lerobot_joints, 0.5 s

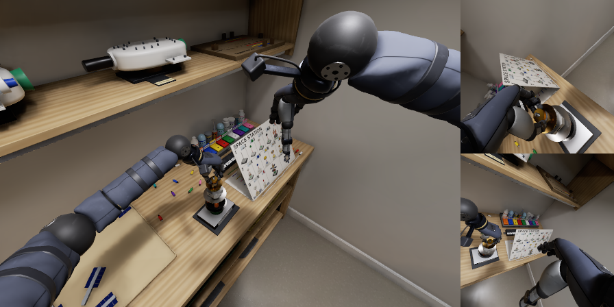R joints 106 42 -76 117 -104 97 -108, 492 -129 528, 0 0 -100, 100 0 0, 96, tips 15 -12 123, 21 106 124, 4 106 125, -13 107 122, -28 104 102. L joints 55 21 -55 78 59 -65 -10, 621 43 233, -1 1 -100, -62 79 1, 21, tips 16 -29 124, 24 -65 125, 5 -65 125, -10 -40 59, -21 -40 54. Torso joints 876. Base. Head -2 41. Camera 134 -2 776, 76 -3 -65, -3 -100 0
{"right_j1.pos": 105.5, "right_j2.pos": 42.2, "right_j3.pos": -75.7, "right_j4.pos": 117.3, "right_j5.pos": -104.3, "right_j6.pos": 96.7, "right_j7.pos": -107.7, "right_grip.pos": 100, "right_thumb_x.pos": 14.9, "right_thumb_y.pos": -12.0, "right_thumb_z.pos": 123.1, "right_index_x.pos": 21.1, "right_index_y.pos": 105.7, "right_index_z.pos": 124.2, "right_middle_x.pos": 3.9, "right_middle_y.pos": 106.3, "right_middle_z.pos": 125.3, "right_ring_x.pos": -12.5, "right_ring_y.pos": 106.7, "right_ring_z.pos": 121.6, "right_little_x.pos": -28.1, "right_little_y.pos": 104.4, "right_little_z.pos": 102.2, "left_j1.pos": 54.9, "left_j2.pos": 21.1, "left_j3.pos": -54.7, "left_j4.pos": 77.6, "left_j5.pos": 59.3, "left_j6.pos": -64.6, "left_j7.pos": -10.1, "left_grip.pos": 22, "left_thumb_x.pos": 16.3, "left_thumb_y.pos": -28.5, "left_thumb_z.pos": 123.9, "left_index_x.pos": 23.9, "left_index_y.pos": -64.8, "left_index_z.pos": 125.0, "left_middle_x.pos": 5.4, "left_middle_y.pos": -64.7, "left_middle_z.pos": 124.9, "left_ring_x.pos": -10.0, "left_ring_y.pos": -40.1, "left_ring_z.pos": 59.3, "left_little_x.pos": -21.4, "left_little_y.pos": -40.1, "left_little_z.pos": 53.9, "t1.pos": 875.7, "forward.pos": 0.0, "left.pos": 0.0, "turn_left.pos": 0.0, "pan.pos": -2.0, "tilt.pos": 40.7}

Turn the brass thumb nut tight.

{"right_j1.pos": 105.5, "right_j2.pos": 42.2, "right_j3.pos": -75.7, "right_j4.pos": 117.2, "right_j5.pos": -104.3, "right_j6.pos": 96.7, "right_j7.pos": -107.8, "right_grip.pos": 100, "right_thumb_x.pos": 14.9, "right_thumb_y.pos": -12.0, "right_thumb_z.pos": 123.1, "right_index_x.pos": 21.1, "right_index_y.pos": 105.6, "right_index_z.pos": 124.3, "right_middle_x.pos": 3.9, "right_middle_y.pos": 106.3, "right_middle_z.pos": 125.3, "right_ring_x.pos": -12.6, "right_ring_y.pos": 106.7, "right_ring_z.pos": 121.6, "right_little_x.pos": -28.2, "right_little_y.pos": 104.3, "right_little_z.pos": 102.2, "left_j1.pos": 65.2, "left_j2.pos": 9.6, "left_j3.pos": -54.1, "left_j4.pos": 44.4, "left_j5.pos": 87.1, "left_j6.pos": -83.4, "left_j7.pos": -77.7, "left_grip.pos": 7, "left_thumb_x.pos": 15.4, "left_thumb_y.pos": -32.6, "left_thumb_z.pos": 122.9, "left_index_x.pos": 24.0, "left_index_y.pos": -62.9, "left_index_z.pos": 124.0, "left_middle_x.pos": 5.4, "left_middle_y.pos": -62.6, "left_middle_z.pos": 123.9, "left_ring_x.pos": -10.9, "left_ring_y.pos": -40.9, "left_ring_z.pos": 57.8, "left_little_x.pos": -20.7, "left_little_y.pos": -41.0, "left_little_z.pos": 52.5, "t1.pos": 875.7, "forward.pos": -0.3, "left.pos": 0.0, "turn_left.pos": 0.0, "pan.pos": -2.0, "tilt.pos": 40.7}
